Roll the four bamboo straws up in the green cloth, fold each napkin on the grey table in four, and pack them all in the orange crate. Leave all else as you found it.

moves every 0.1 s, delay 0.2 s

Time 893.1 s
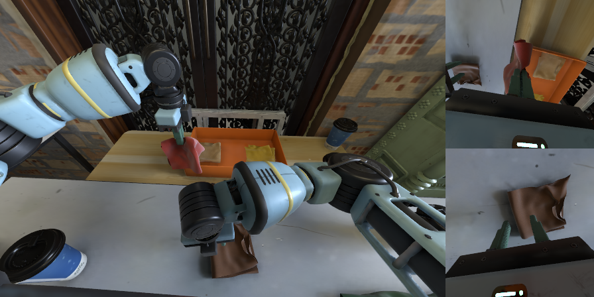C546 R494621274506600500599494509042e567569290 L469580334500600500505500600002e404541294 E503545

R500520500e500508498
R500512500
hold
hold
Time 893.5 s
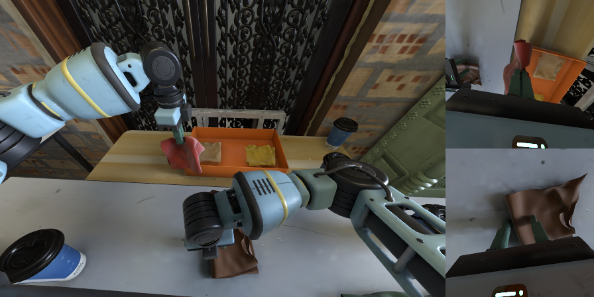C546 R494630273506600500599494510042e567572289 L469580334500600500505500600002e404541294 E503545

R500502500
R500503500
hold
R500503500500500499500
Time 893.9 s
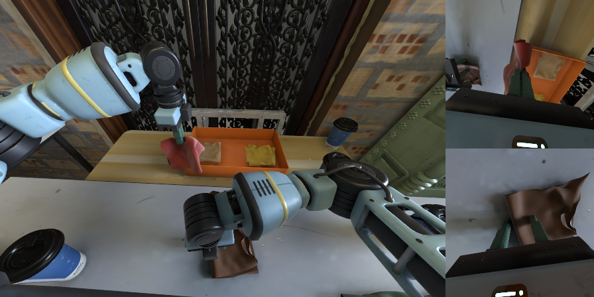C546 R494631273505600500599495510042e567573289 L469580334500600500505500600002e404541294 E503545

hold
hold
R501503500500500499495
R503503501500500499491
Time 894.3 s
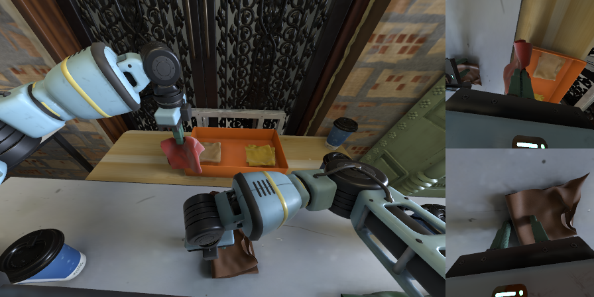C546 R494631273505600500599495510042e567573289 L469580334500600500505500600002e404541294 E503545

R504503501
R505503501500500499493
R506503501
R505502501500500499495
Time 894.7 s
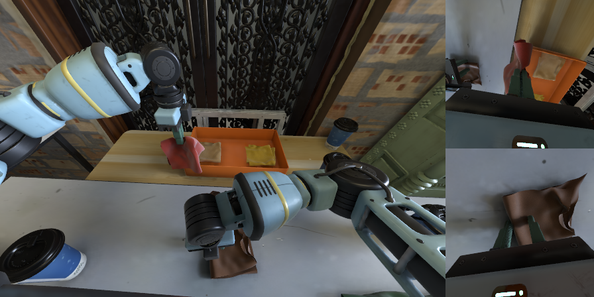C546 R495631274505600500599495511028e568573289 L469580334500600500505500600002e405541294 E503545

R505502501
R504503500500500499495
R504502500
R503503500500500500496
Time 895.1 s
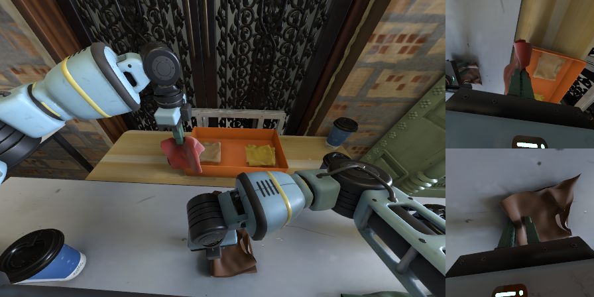C546 R496631274506600500599494511022e569573289 L469580334500600500505500600002e404541294 E503545

R503503501
R504503501499500500495
R504503501
R503503500500500500497
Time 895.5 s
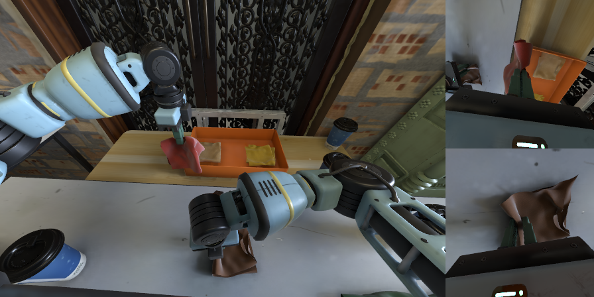C546 R497631274506600500599494511010e570572289 L469580334500600500505500600002e404541294 E503545

R503503500
R504503500
R504503501
R504503501
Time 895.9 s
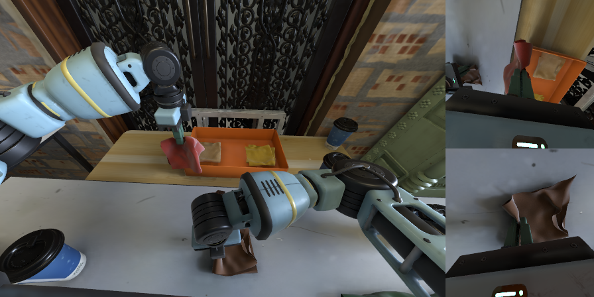C546 R498631274506600500599494511006e571572288 L469580334500600500505500600002e404541294 E503545

hold
R502503500
hold
hold
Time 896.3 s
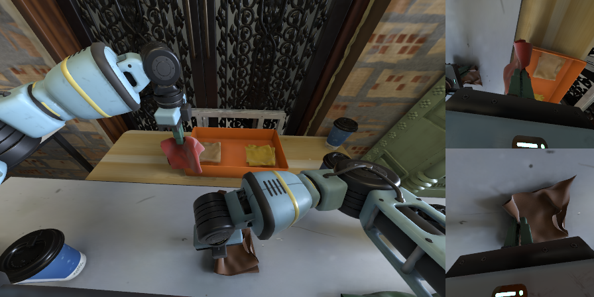C546 R499631274506600500599494511006e572572288 L469580334500600500505500600002e404541294 E503545

R504489500
R506476500
R505468501500500500495
R505470500
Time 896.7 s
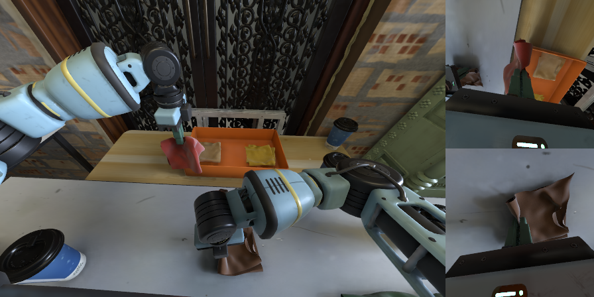C546 R500627274506600500599494511004e573571288 L469580334500600500505500600002e404541294 E503545

R503481500
hold
hold
hold
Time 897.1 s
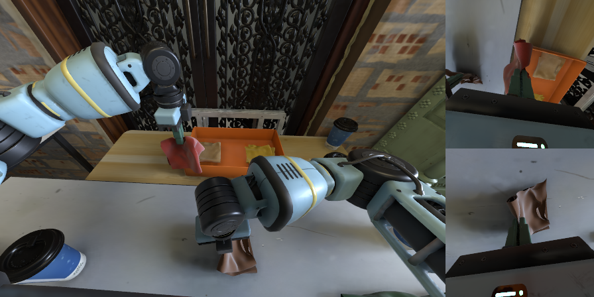C546 R502617274506600500599494511002e574566290 L469580334500600500505500600002e404541294 E503545

hold
hold
R504490501500500502500
R507480502500500504500e514488500
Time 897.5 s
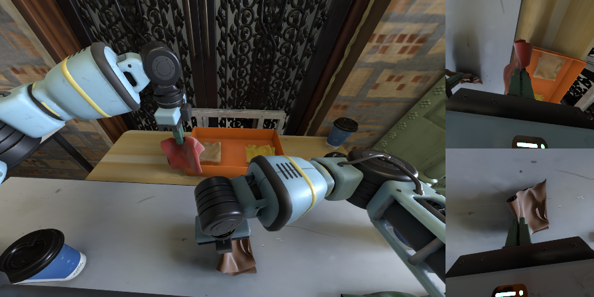C546 R502617274506600500599494511002e574566290 L469580334500600500505500600002e404541294 E503545

R509477503500500504500e516485500
R508475504500500503500
R506467507499500502500
R503457511
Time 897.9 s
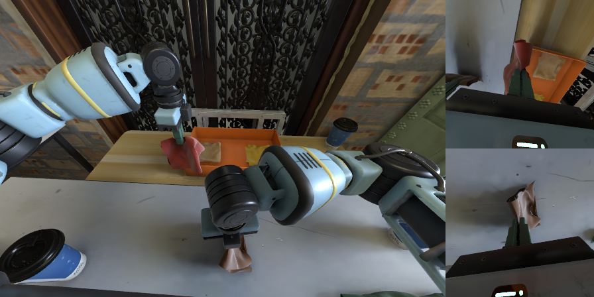C546 R505610275501600500599499511002e579562290 L469580334500600500505500600002e404541294 E503545

R502453513500500500500e504458503
R503456513500499500500e505456501
R505471514500493500500
R506487515500487500500
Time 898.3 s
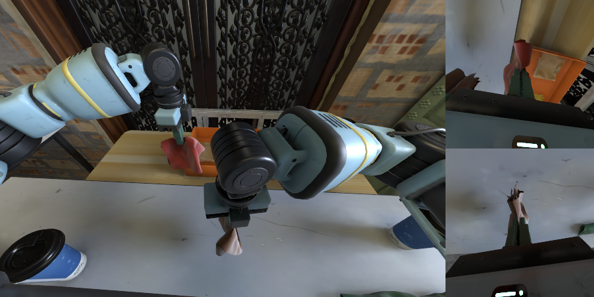C546 R507592280500600500599500511002e582551291 L469580334500600500505500600002e404541294 E503545

R507495516500485500500
R507496517500484500500
R507495516500484500500e508493498
R507495516500484500500e510485497
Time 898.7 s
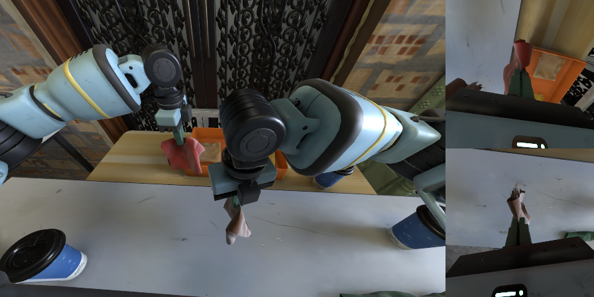C546 R509586287500600500596500529002e585545290 L469581334500600500505500600002e404541294 E503545

R507495516501484500500e508488497
R507495516500484501500e507495497
R507495516500484500500e506499498
R507495517500484500500
